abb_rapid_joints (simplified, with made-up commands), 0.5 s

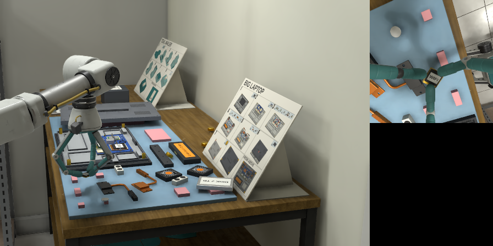R joints 109 86 -80 120 -83 102 88, 421 -363 38, 0 -1 -100, -61 79 0, 21, tips 0 -15 166, 17 8 167, -16 8 167. Torso joints 162. Base. Camera 255 -1649 553, 31 91 -27, 95 -32 1
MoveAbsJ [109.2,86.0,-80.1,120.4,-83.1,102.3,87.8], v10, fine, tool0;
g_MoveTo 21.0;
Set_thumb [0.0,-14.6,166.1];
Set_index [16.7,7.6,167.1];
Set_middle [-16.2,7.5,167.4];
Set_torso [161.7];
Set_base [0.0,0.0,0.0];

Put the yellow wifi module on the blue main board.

MoveAbsJ [111.3,70.9,-83.2,121.0,-82.3,100.1,56.6], v200, fine, tool0;
g_MoveTo 6.6;
Set_thumb [0.0,-14.4,166.0];
Set_index [11.7,6.6,165.2];
Set_middle [-11.2,6.6,165.5];
Set_base [0.1,0.0,0.0];
